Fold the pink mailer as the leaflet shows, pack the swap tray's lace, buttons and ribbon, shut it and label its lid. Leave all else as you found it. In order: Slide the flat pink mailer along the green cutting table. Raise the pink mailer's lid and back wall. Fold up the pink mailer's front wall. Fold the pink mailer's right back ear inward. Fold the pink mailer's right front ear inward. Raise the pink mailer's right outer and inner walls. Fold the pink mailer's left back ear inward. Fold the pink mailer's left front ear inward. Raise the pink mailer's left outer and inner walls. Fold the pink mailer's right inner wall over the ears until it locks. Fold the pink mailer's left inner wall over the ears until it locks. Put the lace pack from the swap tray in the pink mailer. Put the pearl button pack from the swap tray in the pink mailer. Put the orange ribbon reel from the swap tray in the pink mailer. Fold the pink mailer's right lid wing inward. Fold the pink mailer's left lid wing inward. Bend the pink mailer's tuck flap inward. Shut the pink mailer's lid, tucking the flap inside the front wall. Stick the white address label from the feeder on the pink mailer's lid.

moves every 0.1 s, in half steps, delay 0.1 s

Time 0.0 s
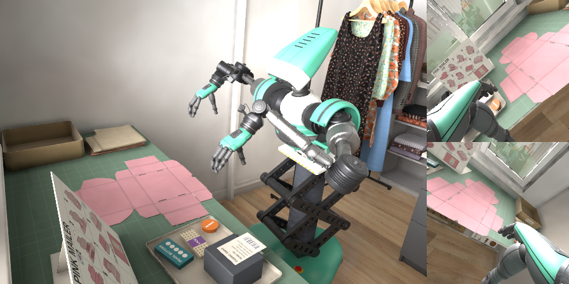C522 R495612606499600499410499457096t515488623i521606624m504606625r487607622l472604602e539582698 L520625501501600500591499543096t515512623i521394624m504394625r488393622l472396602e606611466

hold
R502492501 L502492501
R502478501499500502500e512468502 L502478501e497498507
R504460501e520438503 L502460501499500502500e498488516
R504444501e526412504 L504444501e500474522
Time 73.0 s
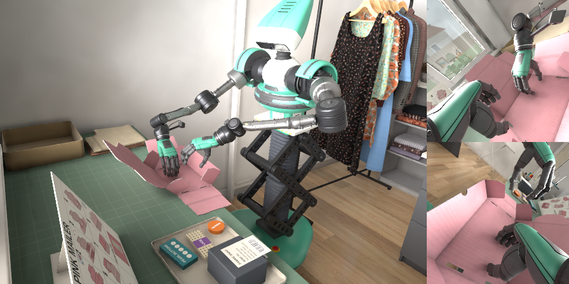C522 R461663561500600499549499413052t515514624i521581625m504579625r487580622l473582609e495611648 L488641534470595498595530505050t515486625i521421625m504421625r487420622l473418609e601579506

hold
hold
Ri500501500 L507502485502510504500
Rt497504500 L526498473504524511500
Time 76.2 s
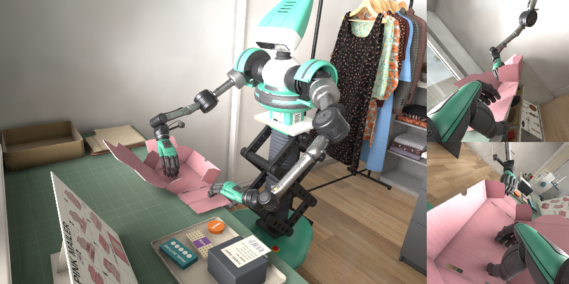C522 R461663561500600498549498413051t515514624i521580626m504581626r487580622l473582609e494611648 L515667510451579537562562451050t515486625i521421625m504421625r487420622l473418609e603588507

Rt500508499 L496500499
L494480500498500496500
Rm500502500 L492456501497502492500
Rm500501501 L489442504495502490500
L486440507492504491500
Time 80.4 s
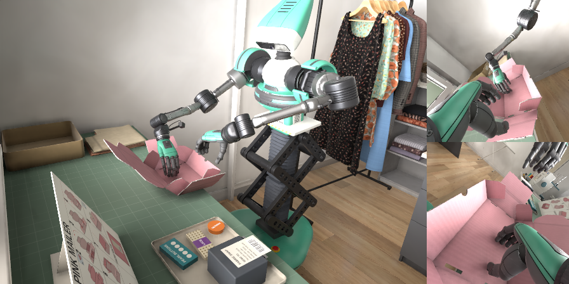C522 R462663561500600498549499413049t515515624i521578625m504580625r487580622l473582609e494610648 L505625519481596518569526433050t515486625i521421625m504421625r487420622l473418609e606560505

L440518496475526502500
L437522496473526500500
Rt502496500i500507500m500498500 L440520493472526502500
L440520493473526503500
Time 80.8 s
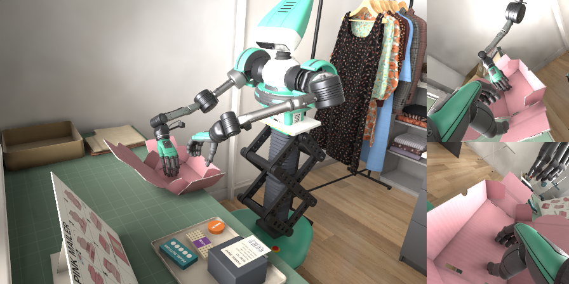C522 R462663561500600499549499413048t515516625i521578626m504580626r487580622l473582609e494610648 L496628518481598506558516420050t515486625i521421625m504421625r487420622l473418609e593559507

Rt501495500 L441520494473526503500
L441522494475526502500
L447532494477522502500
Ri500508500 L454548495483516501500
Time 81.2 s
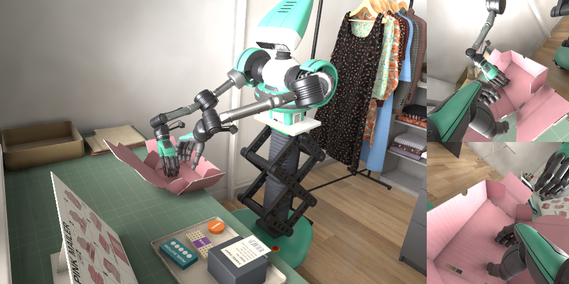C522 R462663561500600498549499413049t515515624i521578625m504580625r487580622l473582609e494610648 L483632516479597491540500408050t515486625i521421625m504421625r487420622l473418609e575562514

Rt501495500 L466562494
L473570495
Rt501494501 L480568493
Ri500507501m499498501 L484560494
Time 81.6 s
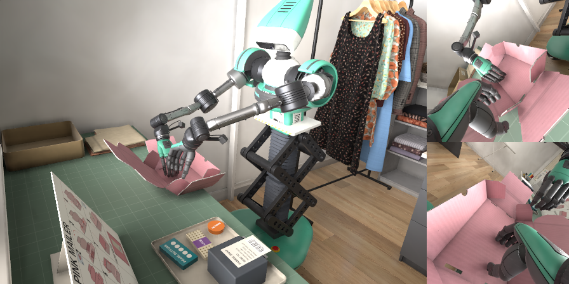C522 R462663561500600498549499413050t515515624i521580625m504580625r487580622l473582609e494610648 L478643515478597487535495406050t515486625i521421625m504421625r487420622l473418609e569568518

L488538495
Ri500505501
hold
hold
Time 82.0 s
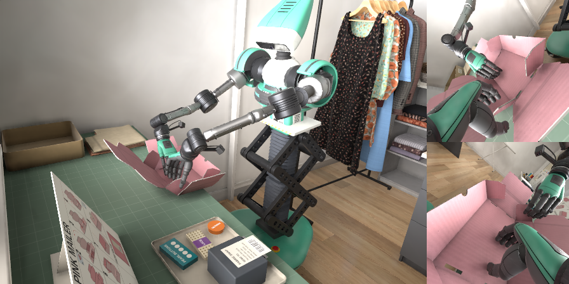C522 R462663561500600498549499413050t515515625i521581626m504579625r487580622l473582609e494610648 L476650515478597486535495406050t515486625i521421625m504421625r487420622l473418609e565574521

Ri500505500
Rt502494500i500504500 Lt500495500i500505500m500505500r500505500l500505500
Rm500499500 L494504500
Rt502493500 L493502502500498500500t500495500i500505500m500505500r500505500l500504500
Ri501504501 L495502503500496500500t500495500i500505500m500505500r500505500l500505500
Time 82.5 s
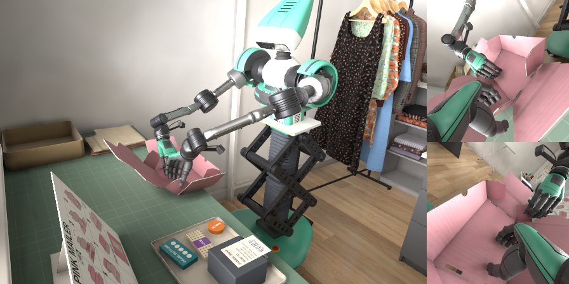C522 R462663561500600498549499413050t515515624i521580625m504579625r487580622l473582609e495610648 L476650514478597486535495407043t515482625i521425625m504424625r487424622l473422609e565574521

L496502502t500495499i500505500m500505500r500505500
Ri501503501 L496502502501498498500t500495499i500505500m500505500r500505500l500505500
L496502502503498500500t500495500i500505500m500505500r500505500l500505500
L496502502502496501500i500505500m500505500r500506500l500505500
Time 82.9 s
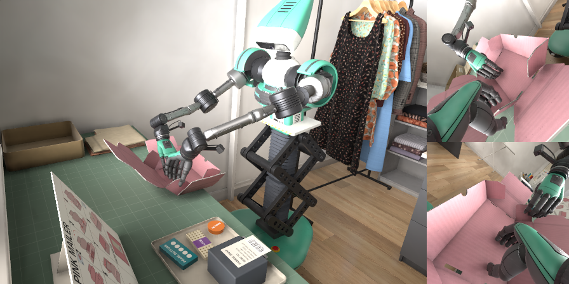C522 R462663561500600498549498413050t515514624i521580626m504578625r487580622l473582609e495610648 L476650515478597486537495407029t515476624i521432625m504431625r487431622l473428609e566573520

L495502503502496501500t500497500i500505500m500505500r500506500l500505500
Rm501500500 L493502505500494500500t500495500i500505500m500505500r500506500l500505500
Rt501493501i500502500 L491502508503492500500t500495500i500505500m500505500r500506500l500505500
Rm500501500 L491502508503490500500t500496500i500505500m500505500r500506500l500505500e501490498
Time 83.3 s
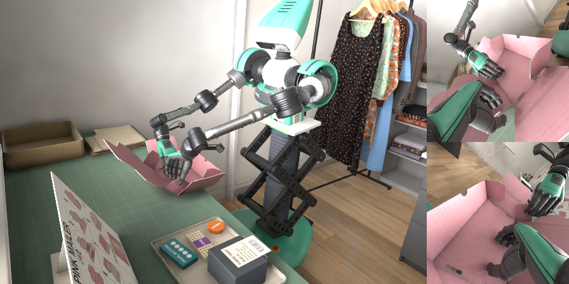C522 R462663561501600498549498413050t515514624i521580626m504578625r487580622l473582609e494610648 L475650517478596486540496409018t515471624i521438625m504438625r487438622l472435609e567572519

L491502508503490500500t500495500i500505500m500505500r500506500l500505500e501490498
L491504511502492501500t500495500i500505500m500505500r500506500l500505500e503490497
L491502508502492501500t500495500i500505500m500505500r500506500l500505500
Ri500501501 L491502508502490501500t500494500i500506500m500505500l500506500
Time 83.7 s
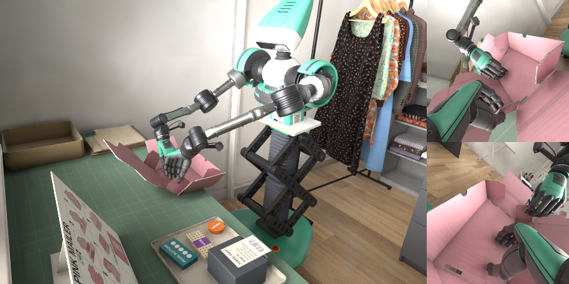C522 R462663560500600499549499413050t515515624i521580625m504578625r487580622l473582609e494611648 L474650519478596486546498411006t515466625i521444626m504444625r487446622l472442609e567571519

Rm500502501 L492502506503492500500t500494500m500505500
L493504505503496500500t500497500m500501500l500503500
Ri500501500 Lt501486495i499508497m500503498r500504500l500505500
L496504499t503471486i498515493m500507496
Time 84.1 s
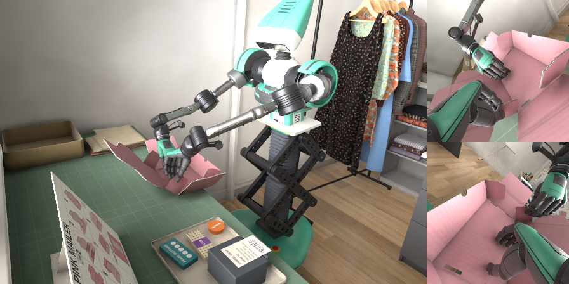C522 R462663560500600498549498413050t515514625i521580626m504579625r487580622l473582609e494611648 L473650520478597486550499414000t515463625i521448626m504448626r487449622l472447609e567570519

L496506499t505461477i498522488m501510494
L496510499t505464479
L496510499i499525487m501513493
Ri500500501 L497510497
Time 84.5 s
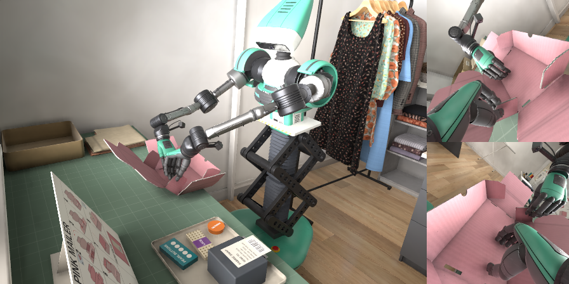C522 R462663560500600499549499413050t515514625i521580625m504579625r487580622l473582609e494611648 L473650520478597486550499414000t515458623i520447626m504447625r487453622l472451609e567571519

Rm500502500
hold
hold
R496508510504502501500t501500500i500498500m500499500r500499500l500499500
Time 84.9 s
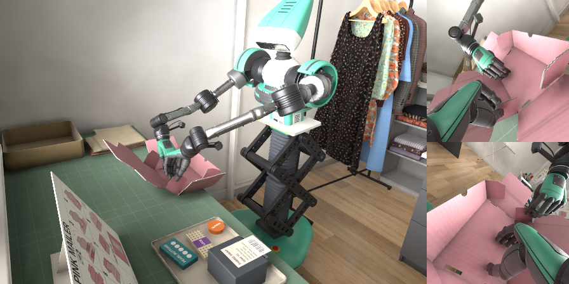C522 R462663560500600498549498413051t515514625i521580626m504581625r487580622l473582609e494611648 L473650520478597487550500413000t515459623i521447626m501448625r487453622l472451609e567571519

R495480509504504501500t501508499i500495499m500497499
R491444511503504500500t501517497i501490498m500495499
R490408512t501523495i500488498m500493499
R488400516t499493501i500504501m500501501
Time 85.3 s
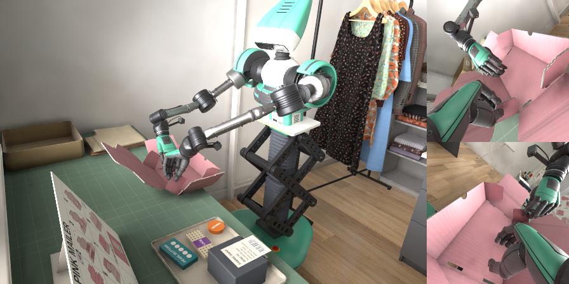C522 R460653563500600500547500412029t516529622i521571624m504575624r487579622l472581609e492609651 L472650520478597487550499414000t515459623i521447626m501448625r487453622l472451609e567570519

R492432512m500503501
Ri500507501 L501510498
hold
R498500499 L498500499500500500500t504466481i498526487m504513493
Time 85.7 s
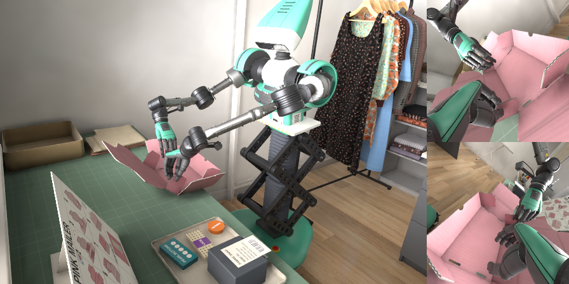C522 R459645565500600500547500412048t515516625i521578626m504578625r487579622l472581609e490607653 L472650520478597487550500414000t515459623i521447626m501448625r487453622l472451609e567570519

hold
R500500500
L500502500
hold
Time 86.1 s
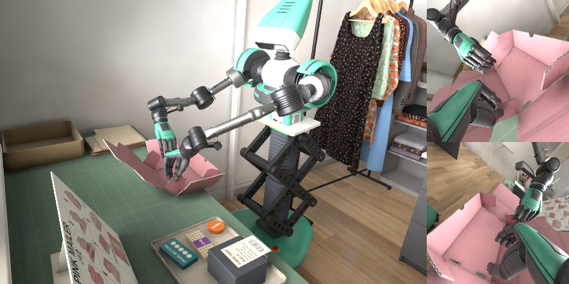C522 R459645565500600500547500412048t515515625i521578626m504578625r487579622l472581609e490607653 L472650520478597487550500413000t515459624i521448626m501448625r487453622l472451609e567570519

hold
R500488503
R499470510
R490458533493504499500
R475462563484510494500
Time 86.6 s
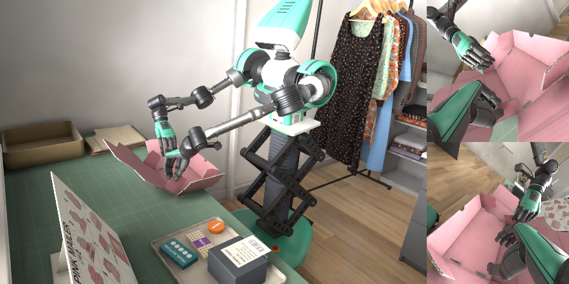C522 R459641566500600500547500412048t515515625i521578626m504578625r487579622l472581609e489607656 L472650520478597487550500413000t515459624i521448626m501448625r487453622l472451609e567570519

R462472586477514490500
R456480597472516489500
R456486600471516488500
R456486599471516488500
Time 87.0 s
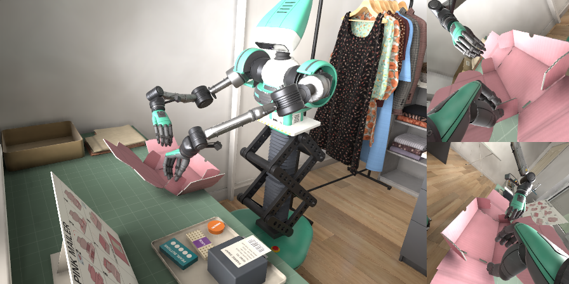C522 R453635580504599485540485409048t515515625i521578626m504578625r487579622l472581609e490610669 L472650520478597487550500413000t515459624i521448626m501448625r487453622l472451609e567570519

R456486599471516488500 Lt503466481m504514492
R456486599471516488500
R456488599471516488500
R454488598472516489500
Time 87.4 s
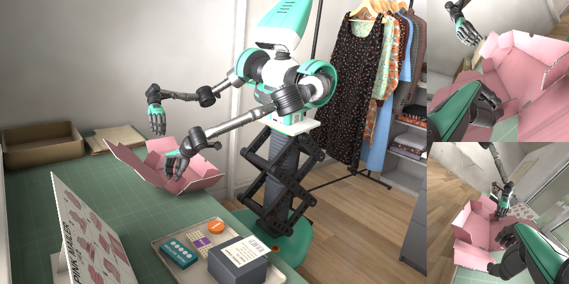C522 R443631601509592462526461412048t515515625i521578626m504578625r487579622l472581609e496615689 L472650520478597487550500414000t515459624i521448626m502448625r487453622l472451609e567570519

R457504590477512490500
R463526576484508494500
R469550560493504496500
R470564550
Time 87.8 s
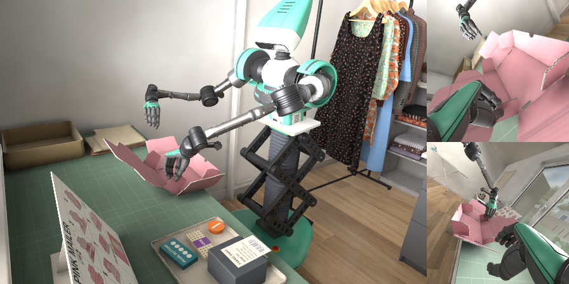C522 R435633618510585448517447417048t515515625i521578626m504578625r487579622l472581609e499616694 L472650520478597487550500414000t515459624i521448626m502448625r487453622l472451609e567570519

R480552533
R490526515
R500506503
hold
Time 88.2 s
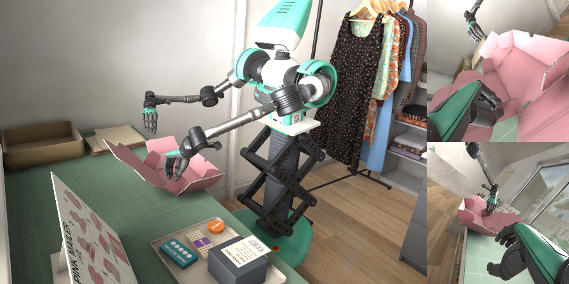C522 R432642624510585448516447417048t515515625i521578626m504578625r487579622l472581609e498615693 L472650520478597487550500414000t515459624i521448626m502448625r487453622l472451609e567570519

hold
hold
hold
R500498500 Lt502466482i498526486
hold
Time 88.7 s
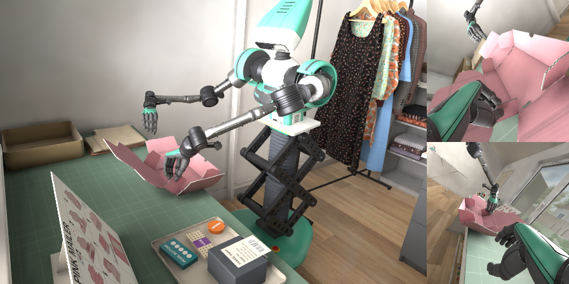C522 R432642624510585448516447417048t515515625i521578626m504578625r487579622l472581609e498616693 L472650520478597487550500414000t515459624i521448626m502448625r487453622l472451609e567570519

hold
hold
R504524495t500497500i500503500m500503500r500503500l500503500
R508550488t500492500i500509500m500509500r500508500l500509500
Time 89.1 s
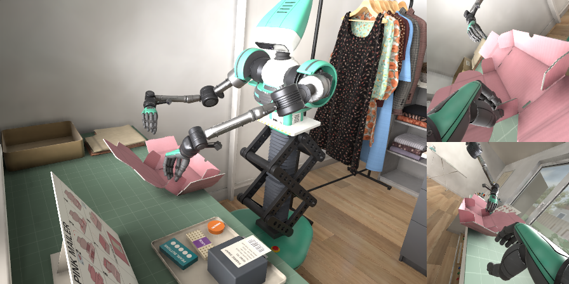C522 R432641624510585448516447417049t515515625i521578626m504578625r487579622l472581609e498616693 L472650520478597487550500414000t514460624i521448626m503449625r487453622l472451609e567570519

R512568484500502500500t500487500i500514500m500513500r500513500l500512499
R510560482t500485500i500514500m500514500r500514500l500511497
R515532476l500507497
R522500466e510508504
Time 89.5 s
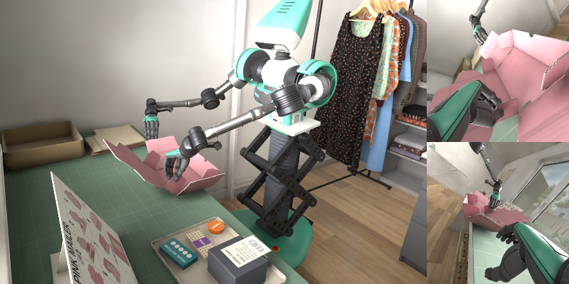C522 R434653621509585448516447417079t515500625i521594626m504594625r487595622l472594607e501619690 L472650520478597487550500414000t514460624i521448626m503449625r487453622l472451609e567570519

R525472459503498500500l500502499
R527460457504496501500
R527452457507492501500
R525452456509490502500
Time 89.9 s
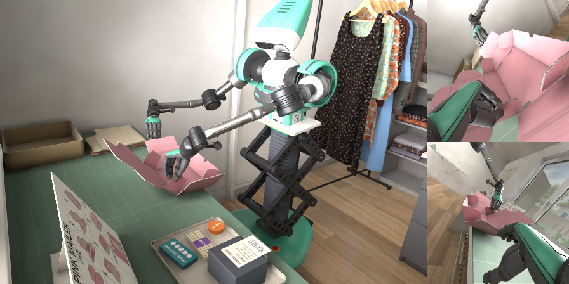C522 R438649614510586450517449416084t515497625i521596626m504596625r487597622l473595607e502620691 L472650520478597487550500414000t514460624i521448626m503449625r487453622l472451609e567570519

R524452454511488502500
R525456453513488503500
R526460449515486505500
R529466446515486505500
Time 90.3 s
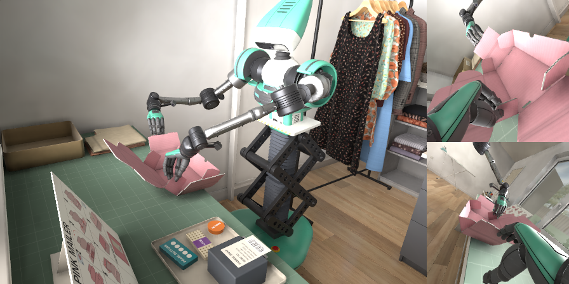C522 R444639604512590459525457413084t515497625i521596626m504596625r487597622l473595607e497617687 L472650520478597487550500414000t514460624i521448626m503449625r487453622l472451609e567570519

R526472446515486505500m500501500 L503504500
R525478450512490505500 L506506502
R519490466506498502500 L518512507
R516502485501506498500 L529520515
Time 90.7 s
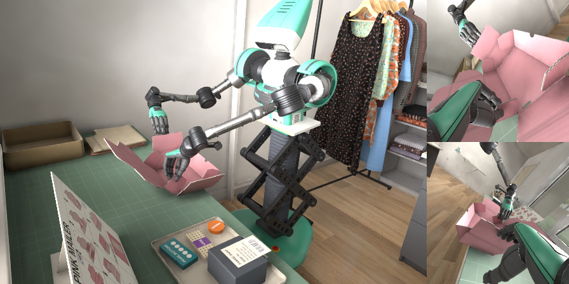C522 R449634594512594468534466412084t515497625i521596626m504596625r487597622l473595607e494615681 L473650520478597487550500414000t514460624i521448626m503449625r487453622l472451609e569570518

R511508496497512497500 L537530519498502499500
R513510498494516495500 L537538519
R518510497491524492500 L538546517t506462478i498523488m502510495
R522510496489530488500 L534550513r502507496
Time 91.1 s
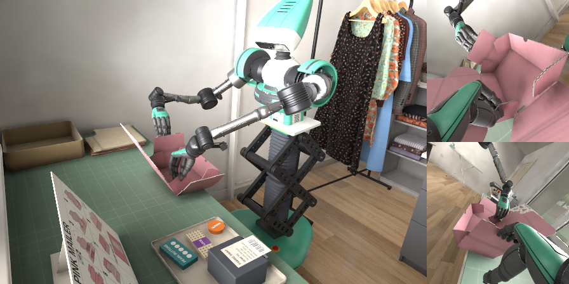C522 R452636593511593465525463410084t515497625i521595626m504597625r487597622l473595607e498618686 L479653524476596485550499413000t514460624i521448626m503450624r487451623l472451609e574568515

R524506497489536488500i500501500 L523544510
R523504498491534489500e542520547 L519536506
R517504499492522493500i501502499e526510534 L516534506
Re509504514
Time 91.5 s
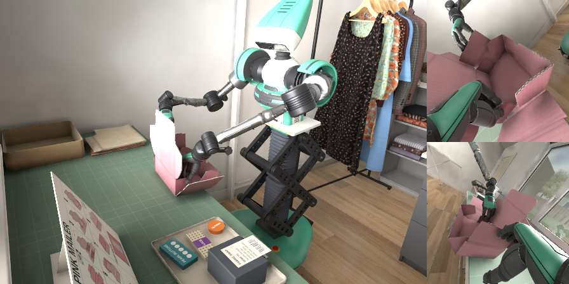C522 R457636593509589456501456410084t515497625i520595626m504597625r487597622l473595607e506622694 L482657525475596485550499413000t515459624i521447626m502450624r488452622l472451609e576569513

Ri501503499 L513532503
R497500497501500498500 L513532503504502493500
Ri500503500
hold
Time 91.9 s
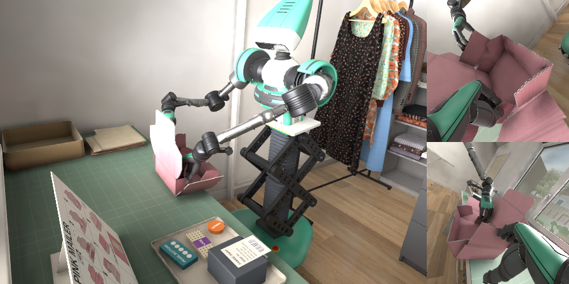C522 R457637593509589455499455411085t515497625i521596625m504597625r487597622l473595607e506623694 L482657526475596485550500413000t515459624i521447626m502450624r488452622l472451609e576569513

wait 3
R498502493
Ri500503499
hold
hold
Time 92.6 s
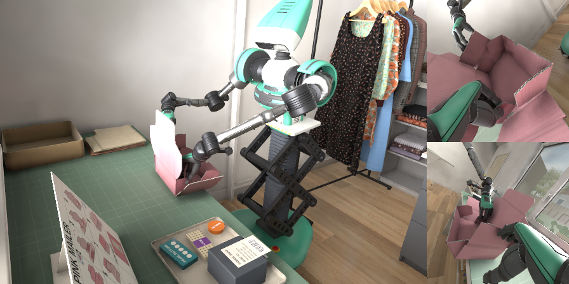C522 R457637592509589455499455411085t515497625i521596625m504597625r487597622l473596607e506623694 L482657526475596485550500413000t515459624i521447626m502450624r488452622l472451609e576569513

hold
Re487480518
Re473458535
R497502500e466442542
Re469442536
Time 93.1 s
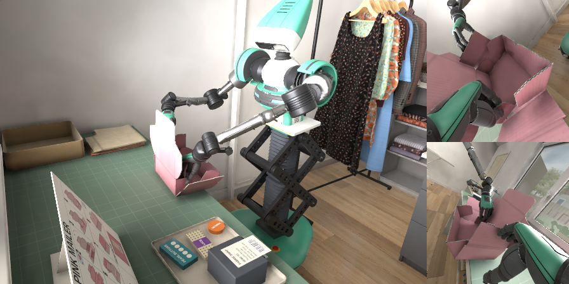C522 R457637592509589455499455411085t515497625i521597625m504597625r487597622l473596607e502616699 L482657526475596485550500413000t515459624i521447626m502450624r488452622l472451609e576569513

Ri501501501e471442530
Re472446526
Ri501500500e474446520
R498502499e476450516
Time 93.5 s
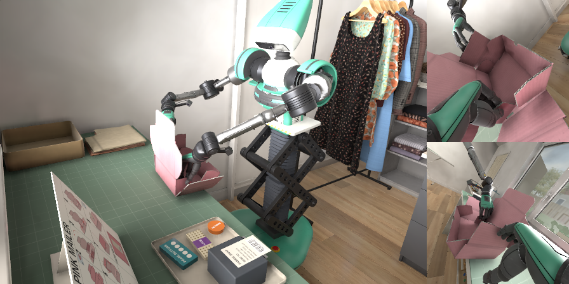C522 R457637592509589455499455411086t515497625i521598626m504597625r487597622l473596607e496605704 L482657526475596485550500413000t515459624i521447626m502450624r488452622l472451609e576569513

Re480452511
R507512501495508496500i500501500
R517520499489520488500e513490527 L513530503
R528532498485528484500i499500500e523504531
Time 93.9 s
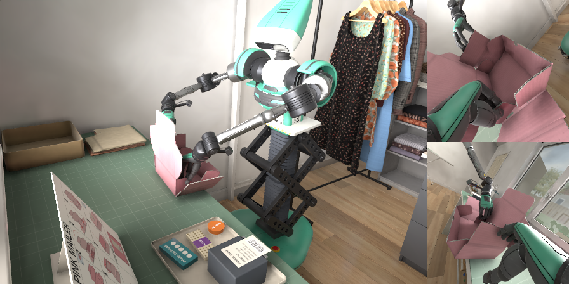C522 R458638592509588453495453412085t515497625i521597625m504597625r487597622l473596607e495599708 L482657526475596485550500413000t515459624i521447626m502450624r488452622l472451609e576569513

R531532498483530483500
R532534496483530483500 L513528503
R531534498483530483500i501500500
R531532498483530486500
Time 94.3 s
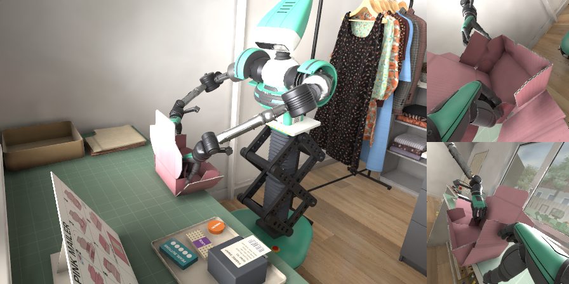C522 R463644592508580441471445421085t515497625i520597625m504597625r487597622l473596607e501601714 L482657526476596485550499413000t515459624i521447626m502450624r488452622l472451609e576569513

R532526496485532487500i502499500
R531516495489534491500
R529508494492536493500
R527504494495536496500i502498500
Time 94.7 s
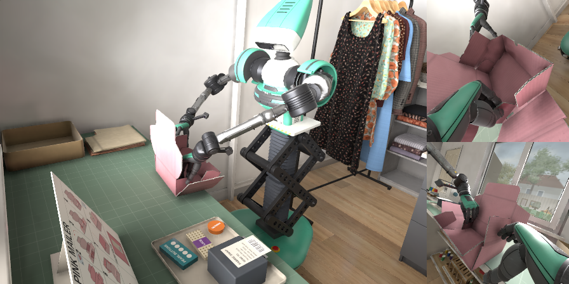C522 R469647592500574433450441436085t515497625i520597625m504597625r487597622l473596607e504602717 L482657526476596485550499413000t515459624i521447626m502450624r488452622l472451609e576569513

R529502494495538496500
R529502494495538496500
R531502492495536496500
R526502491494536498500
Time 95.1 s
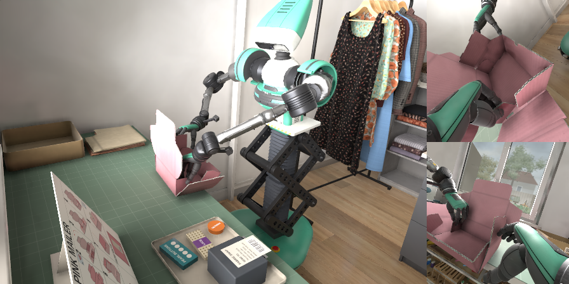C522 R473648591486572432435441452085t515497625i521596625m504597625r487597622l473596607e504602716 L482657526476596486549499413000t515459624i521447626m502450624r488452622l472451609e576569513

R523500488496538499500i501499501
R519500485496538499500
R514500481498538499500
R506496478499534502500
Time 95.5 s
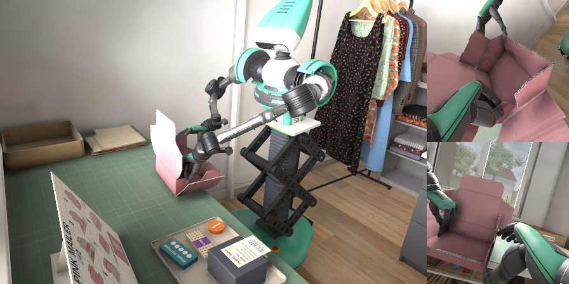C522 R477648590470570435424441473085t515497625i522597625m504597625r487597622l473596607e507612711 L482657526476596486549499413000t515459624i521447626m502450624r487452622l472451609e576569513

R497492473499530504500
R482488469496522507500
R469484465496512510500
R462482467 L510528504
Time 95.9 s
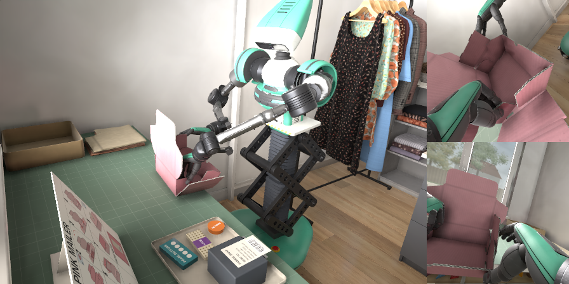C522 R476647586454568442421439492085t515496624i521595626m504597625r487597622l473596607e511623700 L482657526476596485550499413000t515459624i521447626m502450624r488452622l472451609e576569513

R461482472499498504500t501500500e499510480
R472486478t501505501i500499500m500499500r500495500l500497501e505508488
R485492487t501509501i500498500m500498500
R494496492
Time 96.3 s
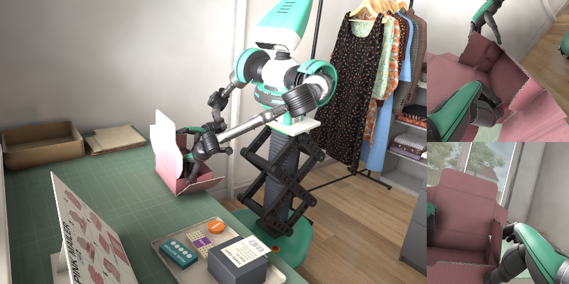C522 R470644582453566442422438492086t513495624i521595626m504596625r487594622l473592608e511624698 L482657526476596485550499413000t515459624i521447626m502450624r488452621l472451609e576569513

Rt502508501i500498500m500498500r500498500
Rt501507501i500497500m500498500r500498500l499502500
Rt501505501r500498500
R494498495499498502500t501504500i501499500 L509522502
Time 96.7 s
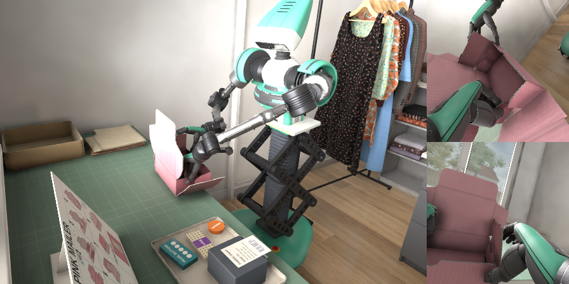C522 R470644582453566442422438492080t514499625i520594625m504594625r487591622l473591609e511624698 L482657526476596486550500413000t515459624i521447626m502450624r488452621l472451609e576569513

R491498495499494502500t501503500 L504514501
R490498496500492503500t501502500i501500500m500501500 L502506501
R490498496500490503500 L498498499
R496498489503488503500t501501500 L497494497t505463479r501504498
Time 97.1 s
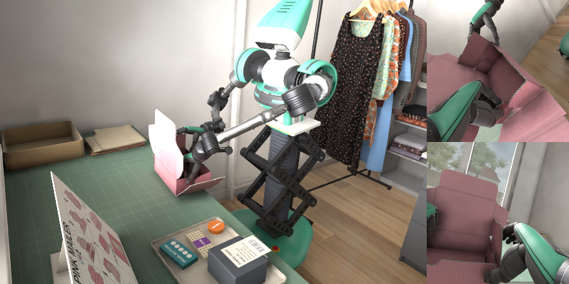C522 R469644582454566440423437489081t514499624i520594625m504594625r487590622l472592608e510623699 L482656525477596486549499413000t516459624i521447626m502450624r488453621l472451609e575568514

R503498479506486502500 L496492499
R508498470510482501500
R506502468515478495500
R504502477515480492500i501500500
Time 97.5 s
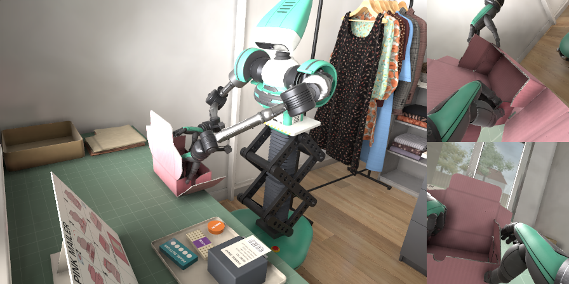C522 R470644578460569439425437478081t514499624i520594625m504594625r487590622l472592608e507621698 L482655525478597486550499413000t517460624i521446626m503451624r488454620l472451609e575568514

R503502487510488495500t501499500i501501500m500502500r500507500l500506498 Lm502507496r500501500
R504502495504494498500t500501500i501498500m500499500r500498500l500498501
hold
hold
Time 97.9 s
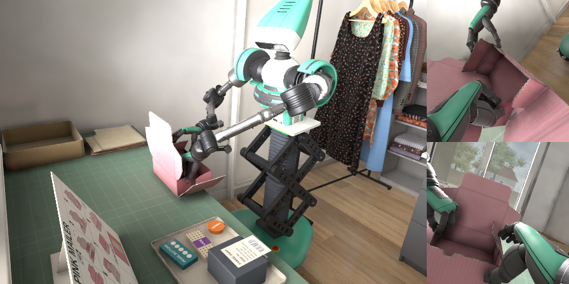C522 R470644576467573441425441469081t515499624i519594625m504594625r487591622l472593608e505619698 L482655525478597486550499413000t517459624i521446626m504451624r488455621l472451609e575568514

R508504507500484503500
R514508512499470504500
R517510517499460507500 Lt502463478i497526487m501508495
R515508516499460507500
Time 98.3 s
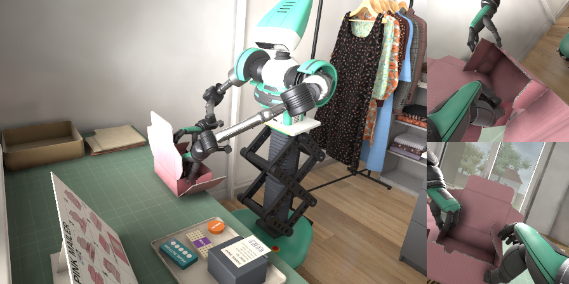C522 R472644577471573437430440462080t515499624i519594625m504593625r487588622l472590609e504616701 L482655525478597486550499413000t517459624i521446626m504451624r488455621l472451609e575568514

R505506512502458507500
R493506508503458505500
R486504507505458507500
R483504507505460507500 Lt501464479m500510495
